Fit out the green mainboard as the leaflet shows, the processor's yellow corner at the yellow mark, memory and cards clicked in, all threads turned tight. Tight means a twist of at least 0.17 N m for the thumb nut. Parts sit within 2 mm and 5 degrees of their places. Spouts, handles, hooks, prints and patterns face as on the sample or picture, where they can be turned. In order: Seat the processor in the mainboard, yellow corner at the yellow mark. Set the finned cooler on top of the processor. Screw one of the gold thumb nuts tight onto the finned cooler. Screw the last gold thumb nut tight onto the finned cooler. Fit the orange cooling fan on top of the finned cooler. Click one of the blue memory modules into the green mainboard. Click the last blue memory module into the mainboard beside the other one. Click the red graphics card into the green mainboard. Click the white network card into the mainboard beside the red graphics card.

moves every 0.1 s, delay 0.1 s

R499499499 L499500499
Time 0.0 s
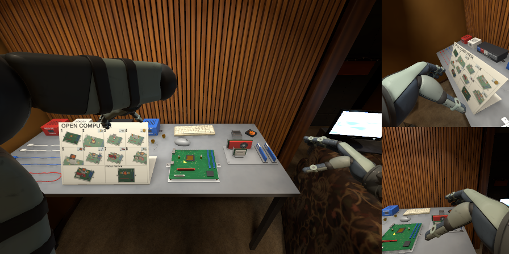C534 R578573322433550554543466584080t513490603i518589604m503590605r489590602e620559207 L444564352497589545600500506081t513510603i518411604m503411605r489410602e454511271 E522533

R499496499 L499497499
R499489499e500490501 L499490499e501491501
R498481499e500481502 L498481499e500482502
R498477499e500477502 L498477499e501478502
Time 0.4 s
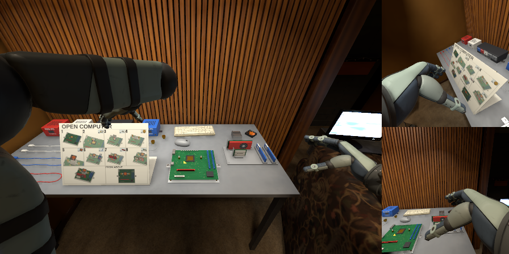C534 R578572322433550554543466584080t513490603i518589604m503590605r489590602e619559207 L444563351497589545600500506081t513510603i518411604m503411605r489410602e454511271 E522533

R499478499e500478501 L498478499e502479501
R499481499e500479501 L499481499e501480502
R499488500e500485502 L499488500e500486503
R499495500
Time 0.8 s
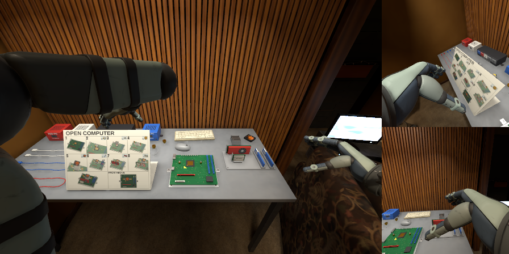C534 R578573322433550554543466584080t513490603i518589604m503590605r489590602e620559207 L444564352497589545600500506081t513510603i518411604m503411605r489410602e454511271 E522533

hold
hold
hold
hold
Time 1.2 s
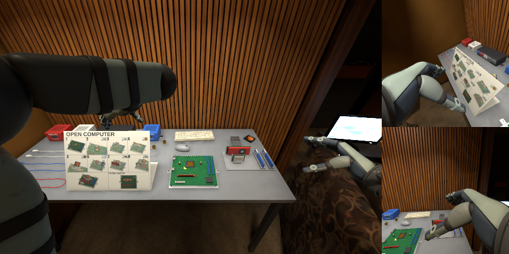C534 R578573322433550554543466584080t513490603i518589604m503590605r489590602e620559207 L444564352497589545600500506081t513510603i518411604m503411605r489410602e454511271 E522533

B501502499
B504507497
B510516494
B516525490
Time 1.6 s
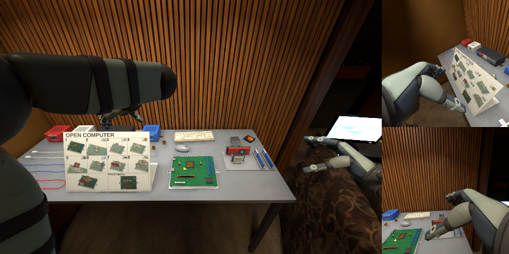C534 R577573323433550555543466584080t513490603i518589604m503590605r489590602e618559209 L444563352497589545600501506081t513510603i518411604m503411605r489410602e453511273 E522533

B521533486
L496502503 B525540483
B528546481
B531550480
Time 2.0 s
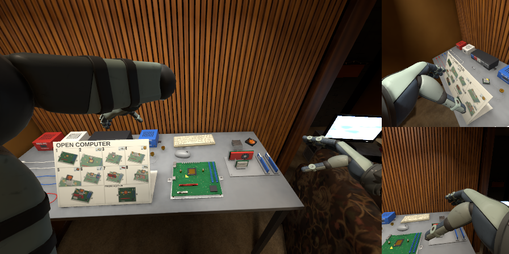C534 R577573322433550554543466584080t513490603i518589604m503590605r489590602e619558208 L444564352497589545600500506081t513510603i518411604m503411605r489410602e454511272 E522533

B534554478
B536556477
B536556476
B535555477
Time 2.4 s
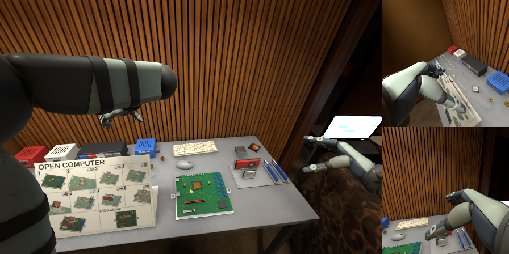C534 R578573322433550554543466584080t513490603i518589604m503590605r489590602e620559207 L444564352497589545600500506081t513510603i518411604m503411605r489410602e455511271 E522533

R499499498 B533553478
B531550479
B528545481
B525539484
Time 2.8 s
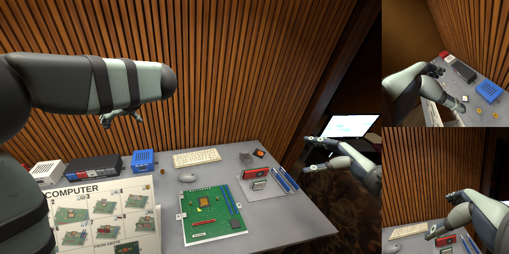C534 R578573322433550554543466584080t513490603i518589604m503590605r489590602e620559206 L444564351497589545600500506081t513510603i518411604m503411605r489410602e455511270 E522533

B520532487
B515525490
B510516493
B505507497
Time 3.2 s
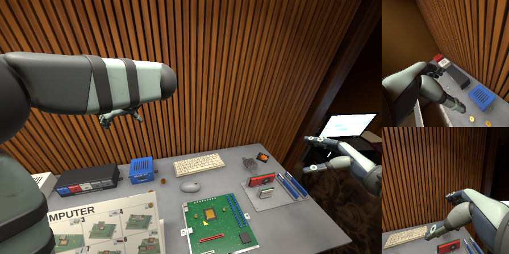C534 R578573321433551554542466584080t513490603i518589604m503590605r489590602e620559205 L444564351497590544600500506081t513510603i518411604m503411605r489410602e455511269 E522533

hold
hold
hold
hold
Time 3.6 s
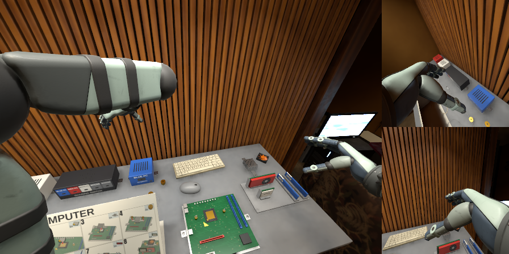C534 R577573322433550554543466584080t513490603i518589604m503590605r489590602e619559207 L444564352497589545600500506081t513510603i518411604m503411605r489410602e454511271 E522533

hold
hold
hold
hold
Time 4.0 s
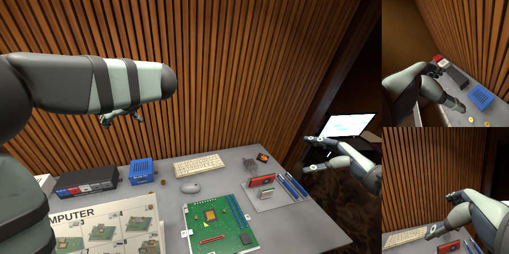C534 R578573322433550554543466584080t513490603i518589604m503590605r489590602e620559207 L444564352497589545600500506081t513510603i518411604m503411605r489410602e455511271 E522533

hold
E499501
E490514
E471540
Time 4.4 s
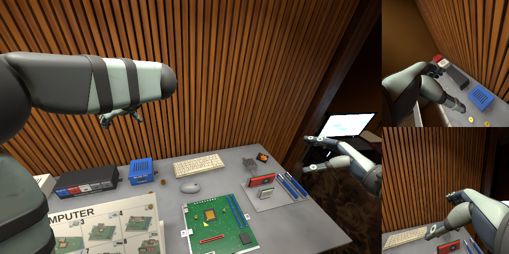C535 R577573323432550554542466584080t513490603i518589604m503590605r489590602e620558208 L443564351497589545600500507081t513510603i518411604m503411605r489410602e454511271 E522534

E452566
E443578
E452566
hold
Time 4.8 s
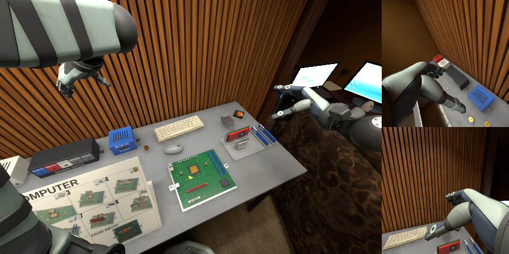C552 R554566340422550538523466591080t513490603i518589604m503590605r489590602e621552237 L418557339487589543596500528081t513510603i518411604m503411605r489410602e446504263 E510551

hold
hold
hold
hold
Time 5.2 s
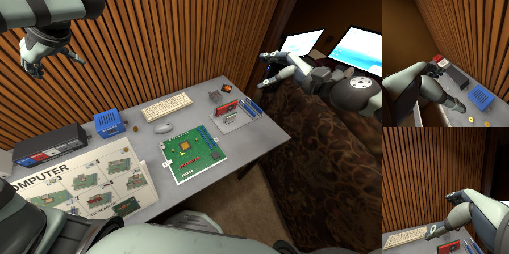C555 R549565343421550534519466592080t513490603i518589604m503590605r489590602e620550243 L413556336485589542595500533081t513510603i518411604m503411605r489410602e444503261 E507554

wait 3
Li499500500m500510501r500506501
Li497500500m500536490r500528499
Li496500500m501549469r501552479
Li496500500m502536462r502547457
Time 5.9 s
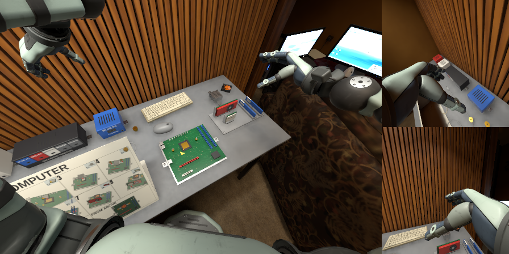C555 R549565343421550534519466592080t513490603i518589604m503590605r489590602e620550243 L413556336485589542595500533068t513510603i515411604m504447594r491442599e444503261 E507554

Lm501516472r500525460
Lr501505475
Lm500502494
Lm500501496r501500496
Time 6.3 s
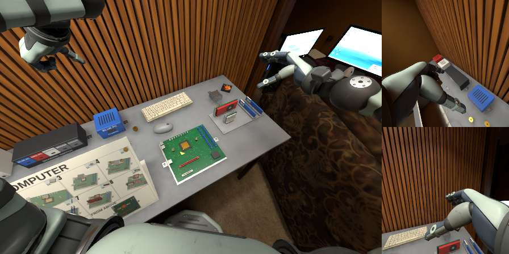C555 R549565343421550534519466592080t513490603i518589604m503590605r489590602e620550243 L413556336485589542595500533061t513511603i513411604m505463566r491467557e444503261 E507554

L499501499500501500500t500497501i500507502
L499502500499502499500t500494501i500511497
L499504501497505498500t500492500i500513493e503500499
L500508502495508497500t500490495i500510488e502499498
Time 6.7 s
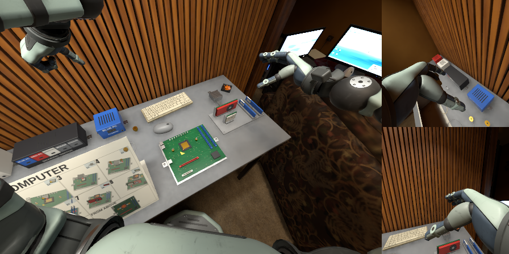C555 R549565343421550534519466592080t513490603i518589604m503590605r489590602e620550243 L413557337488591541596500529048t513505604i513424602m505464563r492467556e444503261 E507554

L501510503494511496500t500489489i500503493
L501512504493513495500t500489487i500503494
L500514505492515494500t500492496i500505498m500500499
L500515506491516494500t500484501i502518493m501500498r500499498e481504506
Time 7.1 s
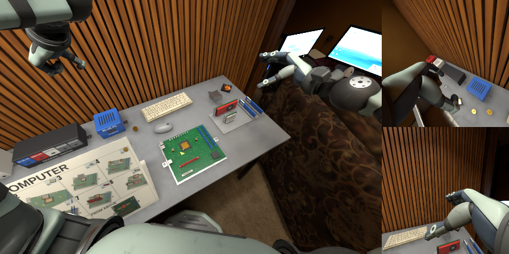C555 R549565343421550534519466592080t513490603i518589604m503590605r489590602e620550243 L414562339502595532599495510031t513491593i513430593m505464563r492467556e440503261 E507554

L500515506491515494500t500501499i500501499m501500500r500499500
L501514506492515494500t500503496
L502514505492515494500m500500501
L502515505492515494500
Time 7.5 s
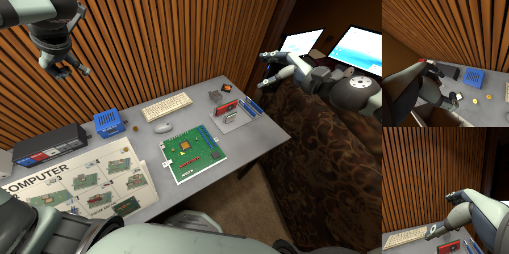C555 R549565343421550534519466592080t513490603i518589604m503590605r489590602e620550243 L416569341516597517598486488029t513490592i513432592m506464563r492466556e433505263 E507554

L501515506492515494500
L501514506492515494500i500499500
L502514506492515495500
L502515506492516495500
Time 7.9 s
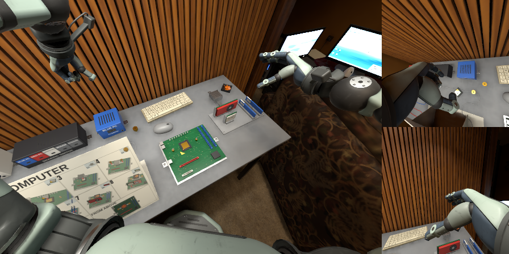C555 R549565343421550534519466592080t513490603i518589604m503590605r489590602e621550243 L417576344526596499591475468030t513490591i513431592m506464563r492466556e430507268 E507554

L502515506491516494500
L502515506491515494500
L502515506492515494500
L503515506492515494500
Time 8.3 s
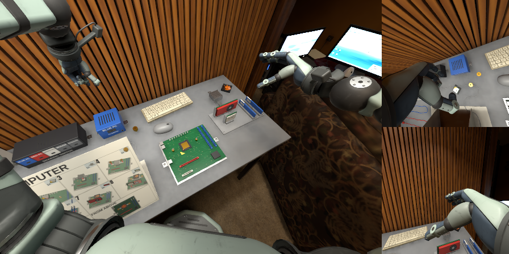C555 R549565343421550534519466592080t513490603i518589604m503590605r489590602e620550243 L418583346532592479579462452030t513490591i513431592m506464563r492466556e428511275 E507554

L502515506492515494500
L501515505493515494500
L500516503494515494500
L498516500496516494500
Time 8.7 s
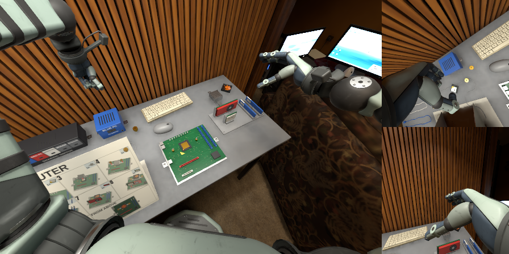C555 R549565343421550534519466592080t513490603i518589604m503590605r489590602e620550243 L419589348533586461562449441030t513490591i513431592m506464563r492466556e427516282 E507554

L496517498498517494500
L495517497499517493500
L494517497499516493500
L493517497499516493500
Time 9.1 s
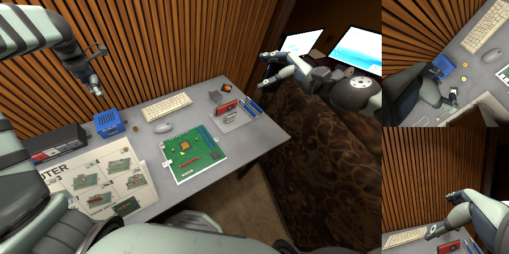C555 R549565343421550535519466592080t513490603i518589604m503590605r489590602e621550243 L417597347530582451540442429030t513490591i513431592m506464563r492466556e422520284 E507554

L493517496499517493500
L494517496500517493500
L495517496500517493500
L494517495499517493500
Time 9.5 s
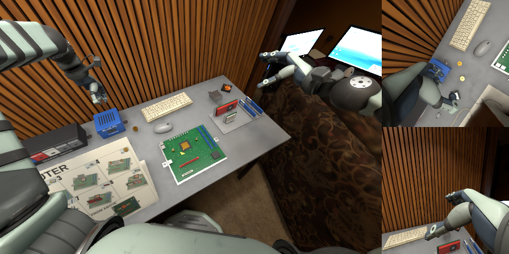C555 R549565343421550534519466592080t513490603i518589604m503590605r489590602e621550243 L415605346525578442514438422030t513490591i513431592m506464563r492466556e417524286 E507554

L494517496499516493500
L494517496499516493500
L494517496500517492500
L494517496500517492500
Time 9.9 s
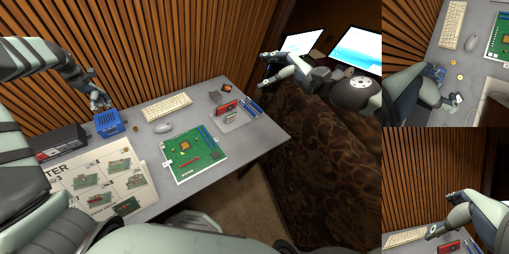C555 R549565343421550534519466592080t513490603i518589604m503590605r489590602e621550243 L412612344517575436487437423030t513490591i513431592m506464563r492466556e413531290 E507554

L494517495499516493500
L495517495499516493500
L495517496500517493500
L495516495500517493500
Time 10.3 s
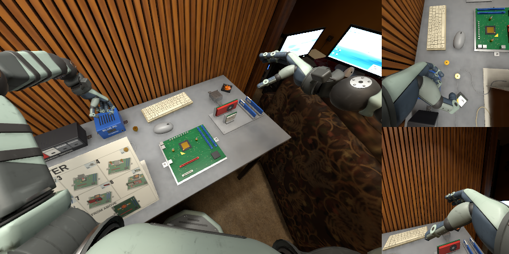C555 R549565343421550534519466592080t513490603i518589604m503590605r489590602e621550243 L409620342508573432461439431030t513490591i513431592m506464563r492466556e411538294 E507554

L494516494501516493500
L494515492502516492500
L495514491503516492500
L495514490504516492500
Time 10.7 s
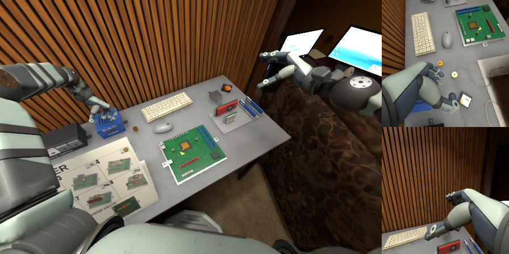C555 R549565343421550534519466592080t513490603i518589604m503590605r489590602e621550243 L406627340500574433438447442030t513490591i513431592m506464563r492466556e408544296 E507554

L495513490505516492500
L494513489505515492500
L494513489504515492500
L494513489504515492500
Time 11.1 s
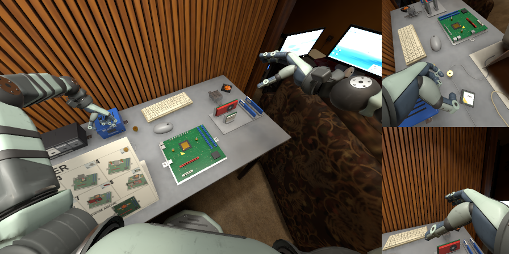C555 R549565343421550534519466592080t513490603i518589604m503590605r489590602e621550243 L404634336493579439420459456030t513490591i513431592m506464563r492466556e405549296 E507554

L494513489505516491500
L495513489505516491500
L495513489505515492500
L494513489505515492500
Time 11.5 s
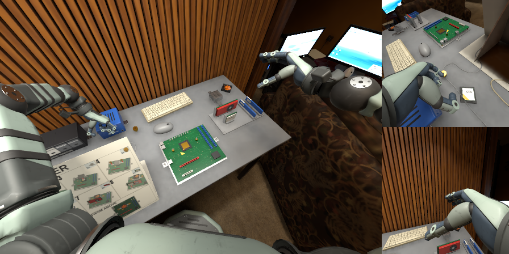C555 R549565343421550534519466592080t513490603i518589604m503590605r489590602e621550243 L401640332490584447407473475030t513490591i513431592m506464563r492466556e403554296 E507554

L494513488504515492500
L494513489504516492500
L494513489505516491500
L495513489505515491500
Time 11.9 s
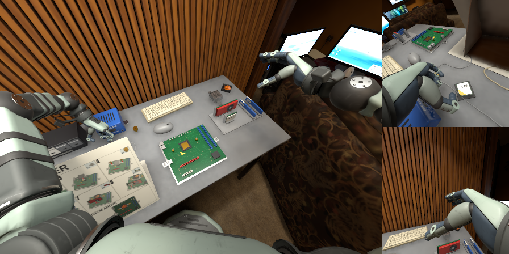C555 R549565343421550534519466592080t513490603i518589604m503590605r489590602e621550243 L398646327490589455401487497030t513490591i513431592m506464563r492466556e401560296 E507554

L495512489504514492500
L495511490504513493500
L496508492503510495500
L498505495502507497500
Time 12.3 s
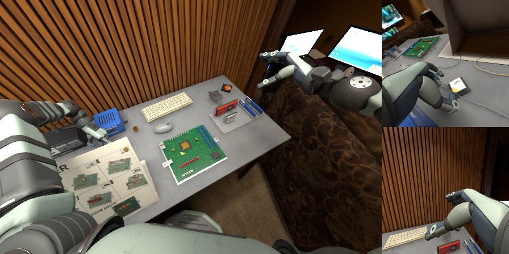C555 R549565343421550534519466592080t513490603i518589604m503590605r489590602e621550243 L396651324491592462401497516030t513490591i513431592m506464563r492466556e399565296 E507554

L499502497502504498500
hold
hold
hold
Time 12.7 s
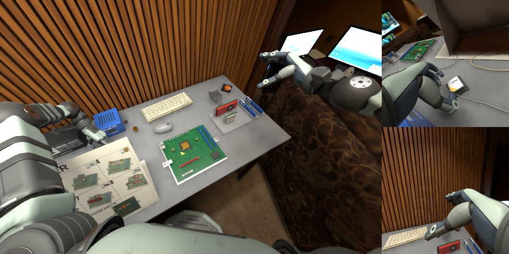C555 R549565343421550534519466592080t513490603i518589604m503590605r489590602e621550243 L396652323492593464402499519030t513490591i513431592m506464563r492466556e399566296 E507554

hold
hold
L501499498
hold
L501499498
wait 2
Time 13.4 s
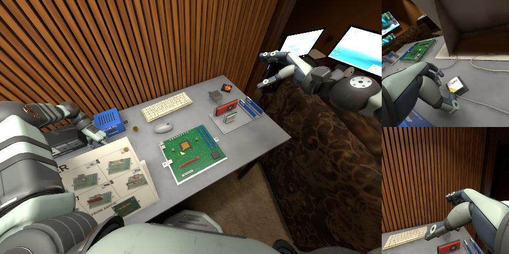C555 R549565343421550534519466592080t513490603i518589604m503590605r489590602e621550243 L396652323492593464402499519030t513490591i513431592m506464563r492466556e399566296 E507554

L501501498i500501500
L501504497
L502508495500501500500t500491499i501509498m500500499r500500499
L503511494t500499500i500501500m500499500r500501500
L503513493500501500500t500497499i500503499
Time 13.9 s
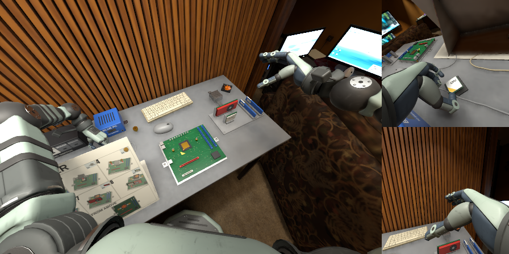C555 R549565343421550534519466592080t513490603i518589604m503590605r489590602e621550243 L396655322491593464402499520024t513486591i513436591m506464562r492466555e400567297 E507554

L503513493500501500500t500502500i500497501
L502509495
L502505497500501499500
hold
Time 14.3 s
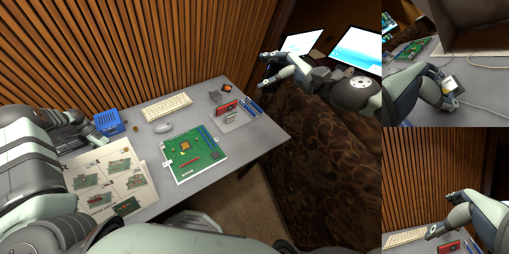C555 R549565343421550534519466592080t513490603i518589604m503590605r489590602e621550243 L397660320491593464402499521027t513487591i513434592m506463563r492467556e400570297 E507554

hold
hold
Lt500496500i500504500
Lt501495500i500505500
Li500505500
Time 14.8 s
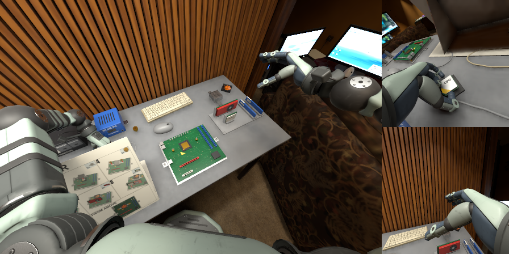C555 R549565343421550534519466592080t513490603i518589604m503590605r489590602e621550243 L397660320492593464402500522024t513486591i513435592m506463563r492467556e400570297 E507554

Li501505500
Li501505500
Lt499502499i500502499
Lt499498499i500504498m500501498r500499498
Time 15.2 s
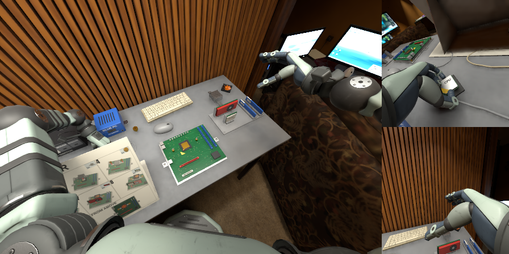C555 R549565343421550534519466592080t513490603i518589604m503590605r489590602e621550243 L397660320492593464402500521021t514484591i514440592m506463563r492467556e400570297 E507554

Lt500493498i501506497m500500497r500500497
Li501507497
Lt501491498i502509497m500500497r500500498
Lr500500498
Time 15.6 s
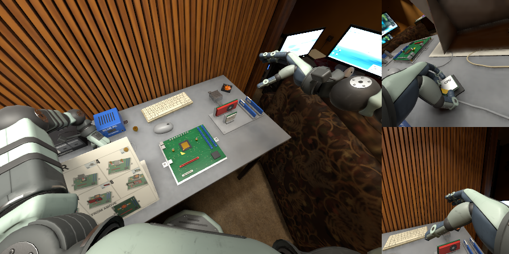C555 R549565343421550534519466592080t513490603i518589604m503590605r489590602e621550243 L397660320492593464402500521020t514484591i514439591m506463560r492467553e400570297 E507554

Lm500500497r500500498
Lt500491497r500500498
L500498498
L500496498m500500498r500500498
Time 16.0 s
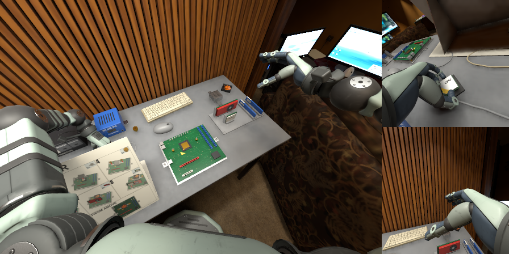C555 R549565343421550534519466592080t513490603i518589604m503590605r489590602e621550243 L397660320492593464402500521020t514484591i515439592m506463557r492466550e400570297 E507554

L502491500500499500500
L505484502500497500500
L509476504500494501500m500500498r500499499
L515469507500490501500
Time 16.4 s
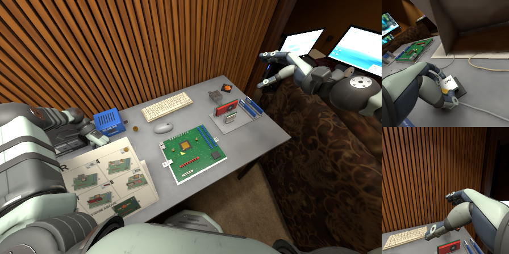C555 R549565343421550534519466592080t513490603i518589604m503590605r489590602e621550243 L399655321493593463402499518020t514484591i515439592m506463555r492466549e400564296 E507554

L521463511500487500500
L525459514500484500500m500499499r499499499
L527458515500482500500
L528458515500482500500
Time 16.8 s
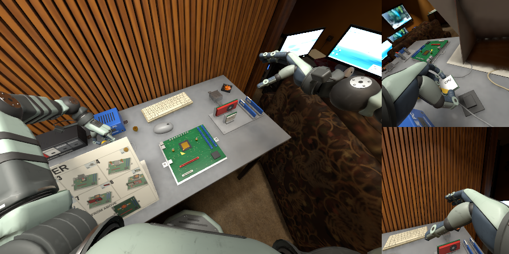C555 R549565343421550534519466592080t513490603i518589604m503590605r489590602e621550243 L408639326500593463400499497021t514484591i515439592m506462553r492465548e400549291 E507554

L528458515500482500500
L528459515500482500500
L528465516500482499500e497482484
L528474517500482499500e497489488
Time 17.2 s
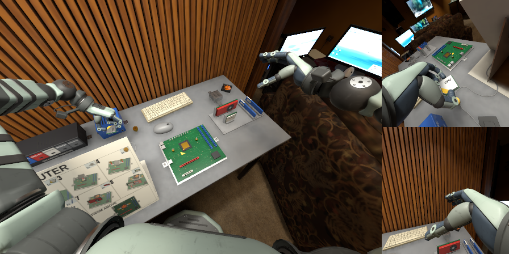C555 R549565343421550534519466592080t513490603i518589604m503590605r489590602e621550243 L421621334510593464405498469021t514484591i515439592m506462553r491465547e399538284 E507554

L527486517500482500500
L527499518500482500500
L527508519500481500500
L526514519500481500500
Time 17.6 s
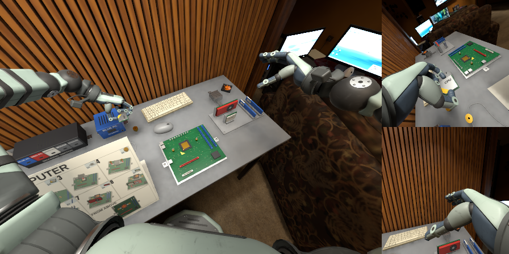C555 R549565343421550534519466592080t513490603i518589604m503590605r489590602e621550243 L433617343520593468417499444021t514484591i515439592m506462553r491465547e400537284 E507554

L526515519501482500500
L526516519501482500500
L526516519501482500500
L526516519501482500500
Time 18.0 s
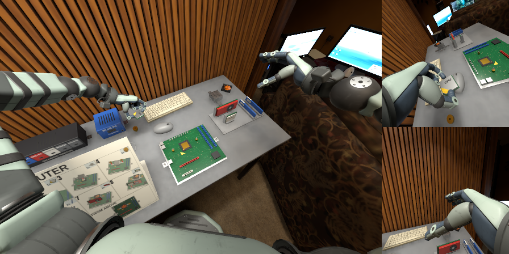C555 R549565343421550534519466592080t513490603i518589604m503590605r489590602e621550243 L445625352528593475436498423021t514484591i515439592m506462553r491465547e403540289 E507554

L527516518500482500500t501491497i500510497r500499499
L527515518500481500500
L526515514501481500500
L525515506501482500500
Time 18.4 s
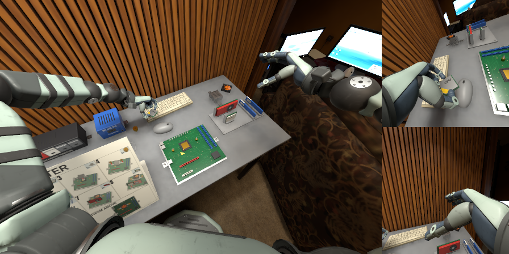C555 R549565343421550534519466592080t513490603i518589604m503590605r489590602e621550243 L457632361534593484460498408021t515484591i514439592m506462553r491464547e410542296 E507554

L524514496501482500500
L524513486500482500500
L523513478500481500500
L522513474501481501500
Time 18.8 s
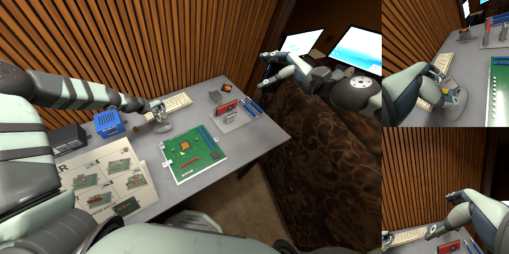C555 R549565343421550534519466592080t513490603i518589604m503590605r489590602e621550243 L468638358537593493487498401021t515484591i514439592m506462553r491464546e416542299 E507554

L523513472501482501500e523501511
L523513472500482500500e530503513
L522513472500482500500
L522513472500481500500
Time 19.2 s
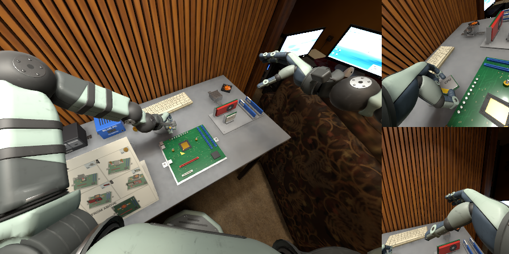C555 R549565343421550534519466592080t513490603i518589604m503590605r489590602e621550243 L478645347537593504515498401021t515484591i514439592m506462553r491464546e430543305 E507554

L522513473500482500500
L521514475500483500500
L517514478501485500500
L513513484501488500500
